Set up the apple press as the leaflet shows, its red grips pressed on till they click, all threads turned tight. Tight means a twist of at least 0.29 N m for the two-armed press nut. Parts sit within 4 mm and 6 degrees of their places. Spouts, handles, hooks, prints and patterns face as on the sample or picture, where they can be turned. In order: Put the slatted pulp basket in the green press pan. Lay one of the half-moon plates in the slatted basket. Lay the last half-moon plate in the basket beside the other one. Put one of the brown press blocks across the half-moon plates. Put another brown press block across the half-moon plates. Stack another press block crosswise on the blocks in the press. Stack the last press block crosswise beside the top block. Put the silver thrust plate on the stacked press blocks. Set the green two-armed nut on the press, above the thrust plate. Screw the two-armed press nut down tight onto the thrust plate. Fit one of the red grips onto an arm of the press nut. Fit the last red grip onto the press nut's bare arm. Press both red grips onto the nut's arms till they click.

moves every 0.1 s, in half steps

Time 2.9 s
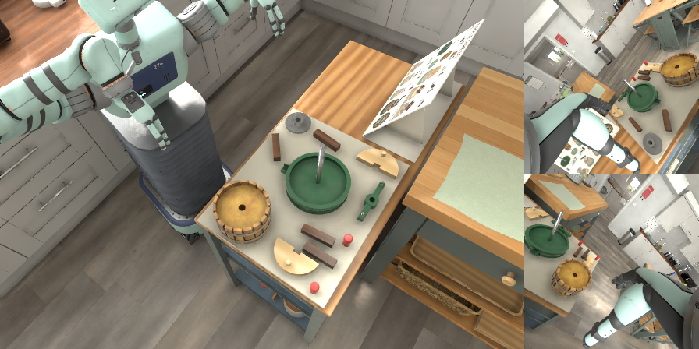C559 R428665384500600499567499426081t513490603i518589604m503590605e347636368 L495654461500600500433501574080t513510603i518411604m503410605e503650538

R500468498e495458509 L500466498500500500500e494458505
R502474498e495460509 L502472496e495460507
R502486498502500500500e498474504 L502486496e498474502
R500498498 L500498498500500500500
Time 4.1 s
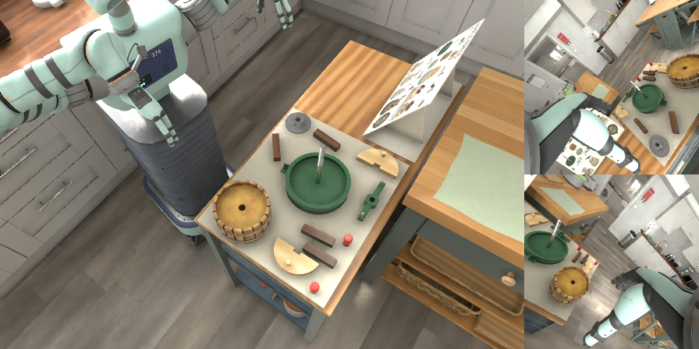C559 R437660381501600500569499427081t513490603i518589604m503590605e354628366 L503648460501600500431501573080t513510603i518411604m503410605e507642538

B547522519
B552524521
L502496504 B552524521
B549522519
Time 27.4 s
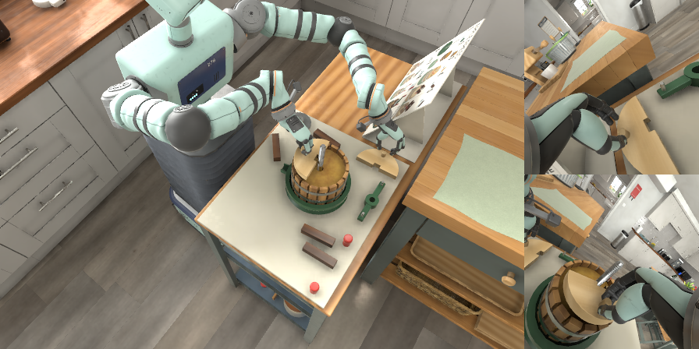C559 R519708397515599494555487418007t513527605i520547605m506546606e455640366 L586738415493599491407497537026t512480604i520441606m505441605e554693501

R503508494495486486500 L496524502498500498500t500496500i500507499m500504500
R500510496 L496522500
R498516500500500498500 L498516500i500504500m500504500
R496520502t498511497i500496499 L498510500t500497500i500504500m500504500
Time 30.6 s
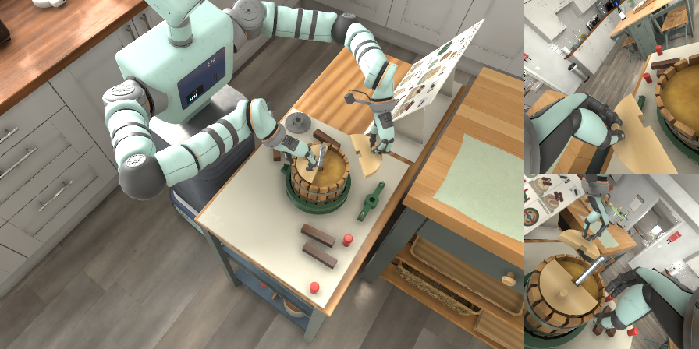C559 R515704381512599497592488462038t513514605i520565606m505564605e432650345 L567709397490599499465498594006t513472604i520454606m505452605e555683491

R498508458494464505500 L453466468500536500500
R500512460494464505500 L451474471500536500500
R500516462494464505500 L447482473500536500500
R502518464494464503500 L443490473500536500500
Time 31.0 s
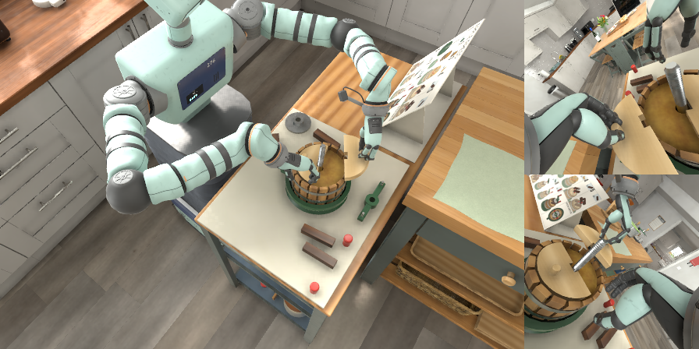C559 R515707373509599496598490486038t513514605i520565606m505564605e424656340 L558705391490600501489497599006t513472604i520454606m505452605e554682483

R503520466492464503500 L441496476500538500500
R505522467492464503500 L440502478500538500500
R505526471492464503500 L444506481500534502500
R505528473492464501500 L461504488500524502500
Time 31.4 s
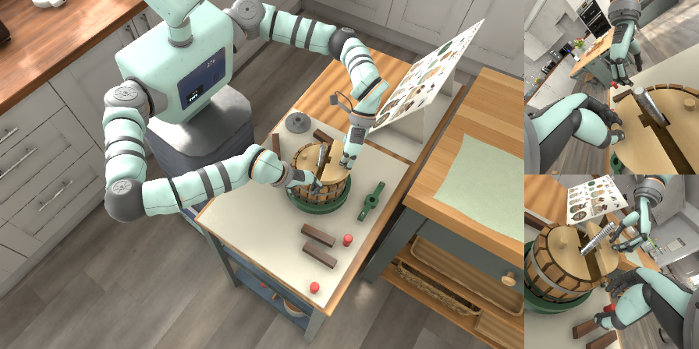C559 R517713365509599493598493517038t513514605i520565606m505564605e422662338 L544706385491599505519497598006t513472604i520454606m505452605e552684476

R506528475492462501500 L477500494498514500500
R506530477492462501500 L490498499
R506532477492464501500
R504536480492464501500
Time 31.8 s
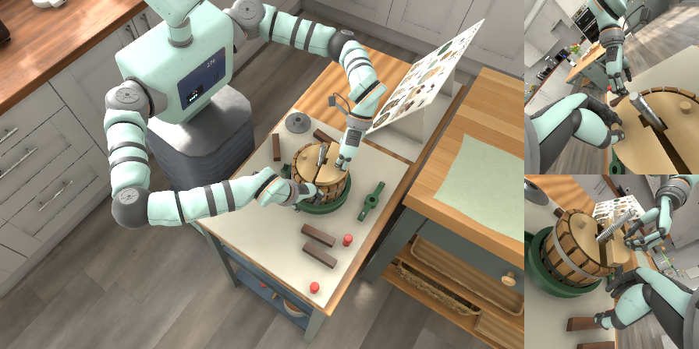C559 R519721359510599490590495544038t513514605i520565606m505564605e422669338 L543707384491600504523498597006t513472604i520454606m505452605e551685474

R504536483492464499500
R503536486492464499500
R503538486492464499500
R503538488492464497500
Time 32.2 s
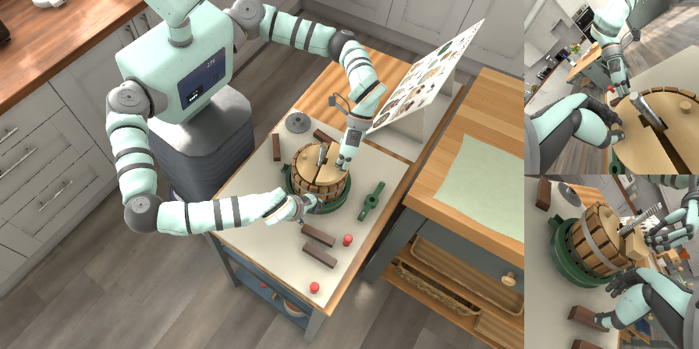C559 R520730355514598488574497567038t513514605i520565606m505564605e425678339 L543707384491600504523498597006t513472604i520454606m505452605e551685474

R503538488492464497500
R501540488492464497500
R501538492493466495500
R499524494496476496500
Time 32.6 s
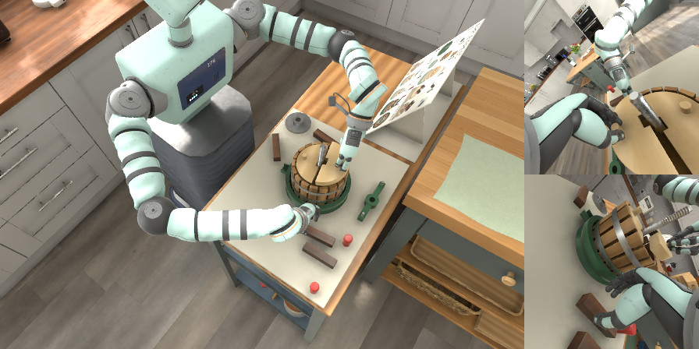C559 R521739352520597488554499584038t513514605i520565606m505564605e429687341 L543707384491599504523498597006t513472604i520454606m505452605e551685474

R498512498496486498500
Lt500490497i499506498
R498498502
hold
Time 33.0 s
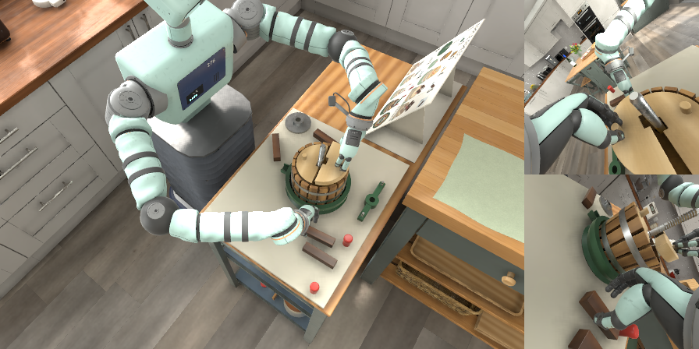C559 R521740352521597488551500586038t513514605i520565606m505564605e430689342 L543707384491600504523498597006t512472604i521454606m505452605e551685474

hold
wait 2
R500496502
hold
hold
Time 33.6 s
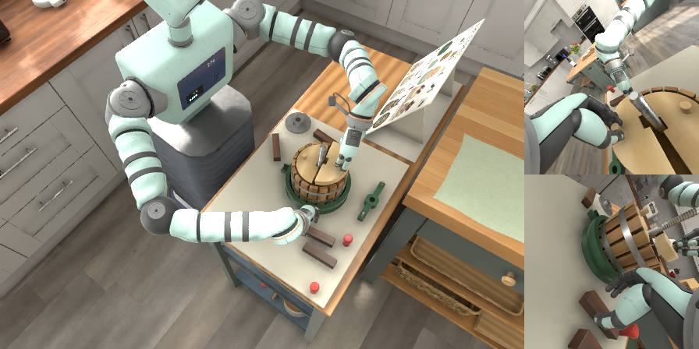C559 R521740352521597488551500586038t513514605i520565606m505564605e430689342 L543707384491599504523498597006t512472604i521455606m505452605e551685474

hold
R498510504e508502503 L495500509497498508500
R499522506t500504500i500495500m500497500 L493506513493494515500
R499526506500498500500t500507500i500493500m500495500 L495512511495496511500
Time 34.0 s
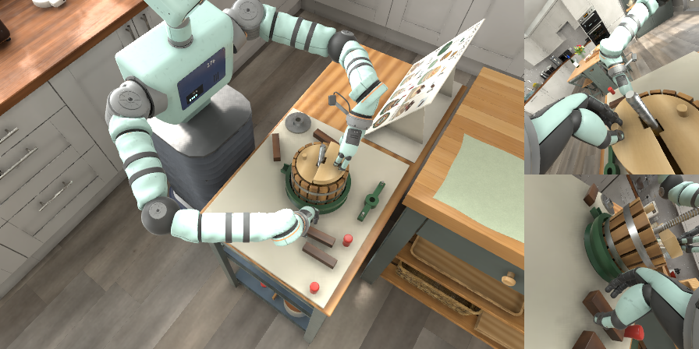C559 R521743353521597488551500586036t513515605i520564606m505564605e430689342 L542708385485599501521502598006t512472604i521455606m505451605e552687477

R498524504m500495500 L497518506
R496516500t500506500i500493500m500494500 L496518502500500504500
R496508500t500505500i500493500m500494500 L496516500503500508500
Rt500505500i500493500m500494500 L498516498505504512500
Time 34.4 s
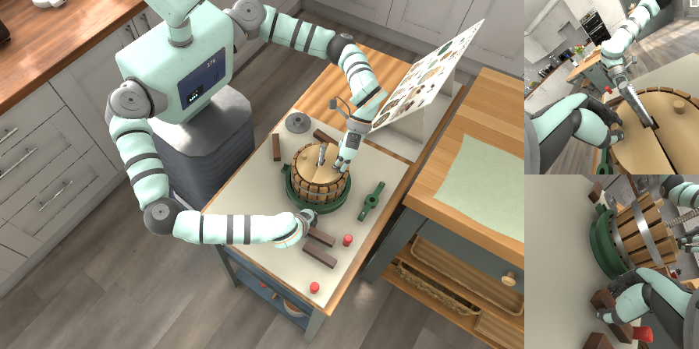C559 R521747353521597488550500586021t513522605i521555606m505556606e431692343 L541713386480598502521502598006t512472604i521455606m505451605e551690477

R498498502t500500499i499498499m500494499 L502518496507508513500t501491497i498506497
Rt500504499i499495499m500499499 L502514496505508510500
Rt501509497i499494498m500498498 L500508498
Rt501514496i499493498m500497498
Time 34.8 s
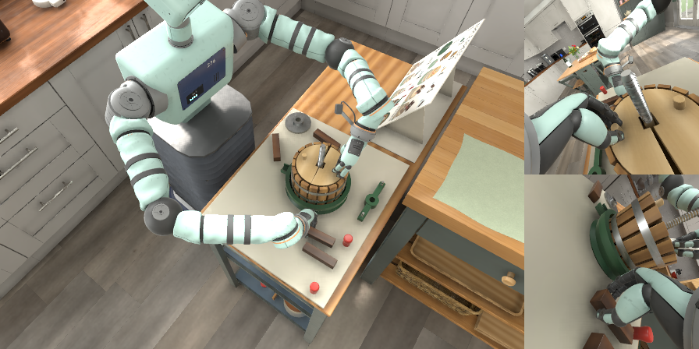C559 R521747353521597488550500586020t513522605i520554606m505555605e431692343 L542716385474596506525501597006t512472604i520455605m505452605e550692474

hold
Ri499493498m500496499
hold
hold
hold
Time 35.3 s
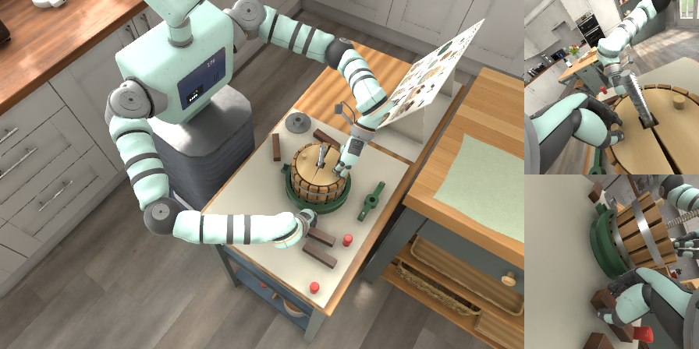C559 R521747353521597488550500586019t512523604i521554606m506555605e431692343 L542716385474597506525501597006t512472604i520455605m505452605e550692474

L498498502t502490497m500504499
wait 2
R498486502 Lt501495498i499503499m500502499
R498476502 Lt499500500i500501500m500500499
R498480502 Lt500501500i500499500m500499500
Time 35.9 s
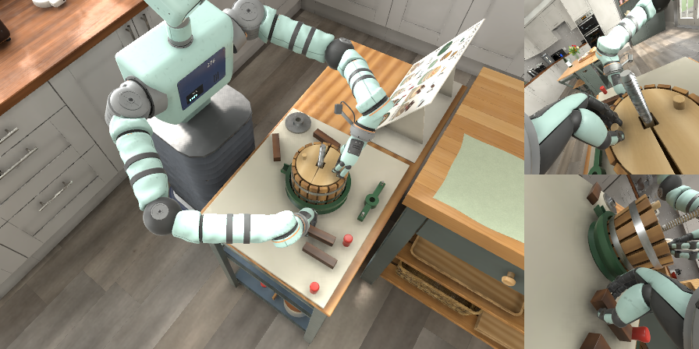C559 R521745353521597488550500586019t512523604i521554606m506555605e431691342 L542716385475597506525501597007t512473604i520455605m505451605e550692474

Rt502511498m499495498 L498496502t500501500i500498500m500498500
L498488502t500502500i500497500m500497501
R500490500 L498480502t500503500i500497500m500497500
R504454502 L498468502t500507500i500490500m500493500
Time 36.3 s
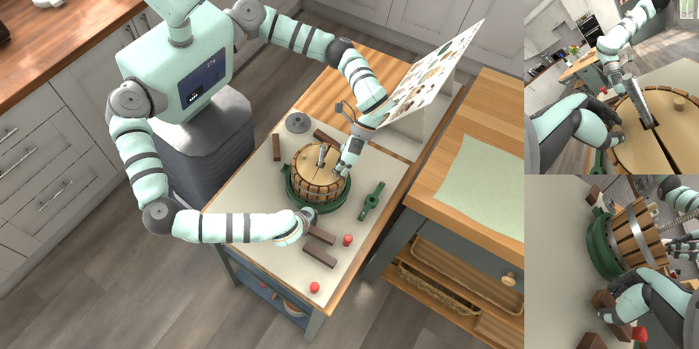C559 R521744353521597488550500586020t512522605i521554606m505555605e431690342 L542714385474596506525501597012t512475604i521452605m505449605e550691474

R509418505 L498458504500504498500t501502500i500495500m500498500
R518402518 L500450518499512494500t501505500i500491500m500493500
R529400533500498500500e535446511 L501446532497522490500t501508500i500489500m500490500
R537404547t502512497e546446518 L505456552495528486500t500507500m500491500
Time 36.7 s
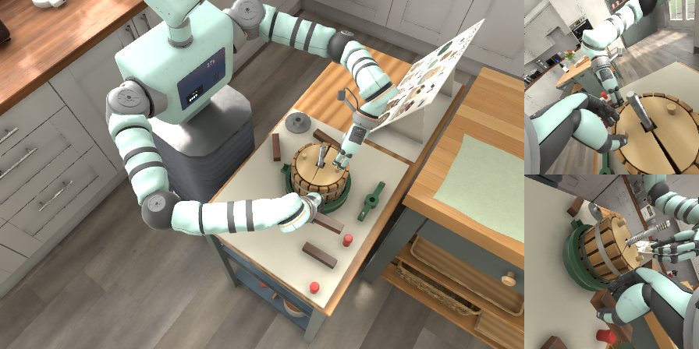C559 R526725356521597488550500587020t512522605i521554606m505555605e434680342 L542704388479598507534500594027t513481604i521442605m505441605e551685475

R540410556e546452522 L507468570493532487500t500505500i499494500
R541416564 L497490577493534487500
R539420571500498500500 L488508578492534485500
R536426575 L475522573493532487500
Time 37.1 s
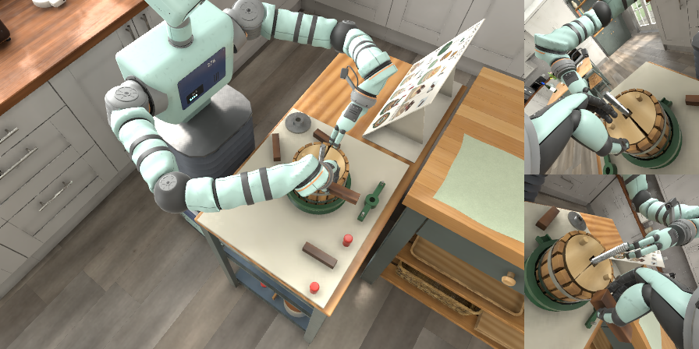C559 R534708368521597488549500587020t513522605i521554606m505555605e444669348 L543702402491599505553501584037t512486604i520436605m505436605e554685487

R530430581 L462534564493532489500
R523438588500498498500 L451540557491534489500
R513450593e531466533 L447542549489534489500
R493472597e518470522 L444544544489534489500e487552531
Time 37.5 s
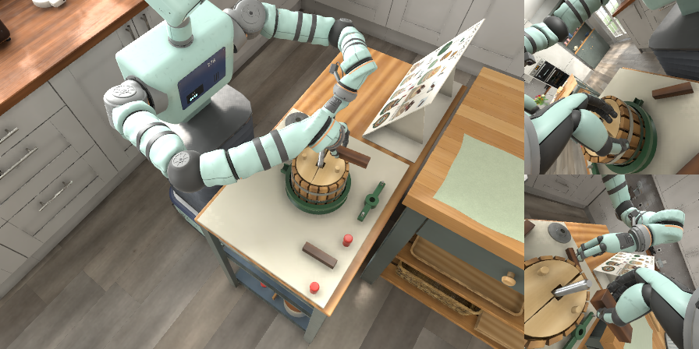C559 R540694386521597488548500588020t513522605i521554606m505555605e452660355 L535709415501600498573500569037t512486604i520436605m505436605e554693498

R473498593e505484508 L442544540487534491500
R452536565e484506485 L437544536487534491500
R441564532 L437544532487534491500
R448566503502498500500 L436544528487532493500
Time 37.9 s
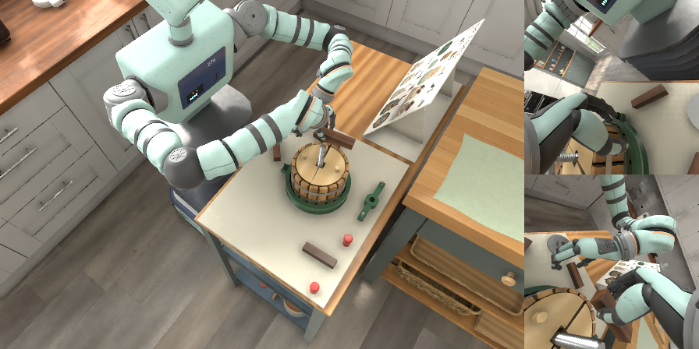C559 R532700404522597488548500587020t513522605i521554606m505555605e450660353 L521721424508599485589500545037t512486604i520436605m505436605e550705504

R465554489 L438546528487532495500
R483528492 L441546530485534495500
R494506499 L441548532483534496500
L443548532484532498500e460560522
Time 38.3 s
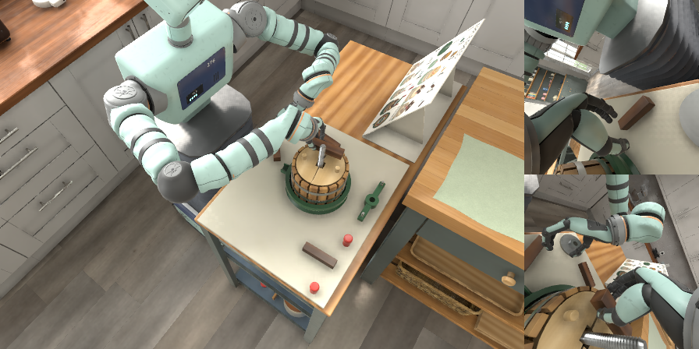C559 R528708402522597489548500588020t513522605i521554606m505555605e446664350 L508732430506596472598500521037t512486604i520436605m505436605e544716510

L447546529486530499500e458556522
L462532520490522499500e470536517
L481518512496512498500e483518508
L490506505498506500500
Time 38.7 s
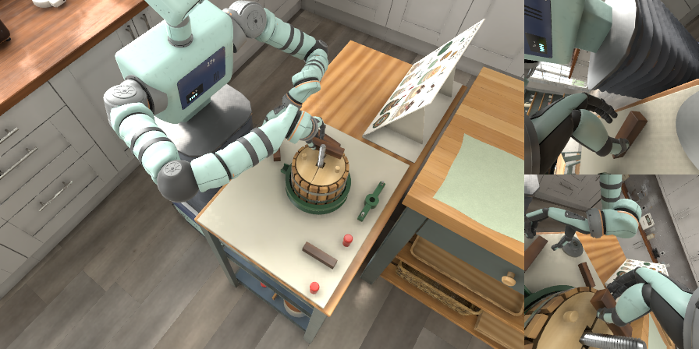C559 R528708403521597489548500588020t513522605i521554606m505555605e446664350 L500740435502593463600500504037t512486604i520436605m505436605e537725514

hold
hold
L498498500
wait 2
R496498498
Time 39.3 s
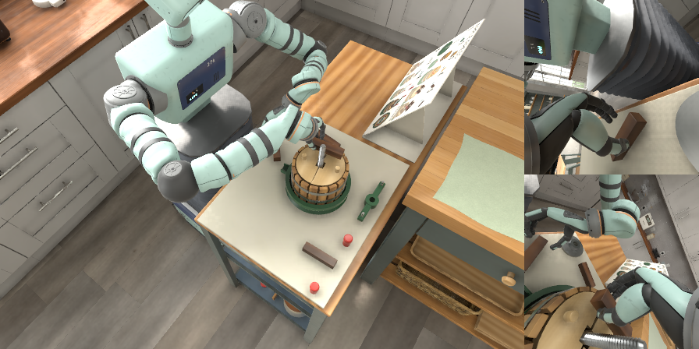C559 R528708403521597489548500588020t513522605i521554606m505555605e446664350 L499740435501593463600500503037t512486604i520436605m505436605e536725514

hold
hold
hold
R493506495497502494500 L498510498500500498500
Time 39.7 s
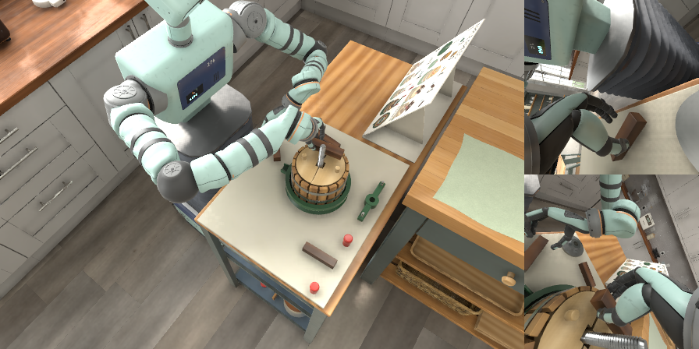C559 R528708402522597488548500588020t513522605i521554606m505555605e446664349 L500740435501593463600500503037t512486604i520436605m505436605e536725514

R491516491497502490500 L496524496t500497500i500502500m500502500
R493522493499502492500 L496528496t500494500i500505500m500505500
R496524496 L498524498
R496520500 L498516500t500495500i500505500m500505500
